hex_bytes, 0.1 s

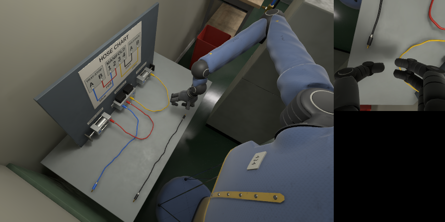R 218 917 581, -17 97 20, -97 -19 13, 22, tips 0 -23 159, 15 21 160, -15 21 160. Base. Camera 1011, 13 86 49, 99 -15 0

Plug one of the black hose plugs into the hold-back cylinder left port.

89175581A8948748E2DBC800800800800800800800800800800800800
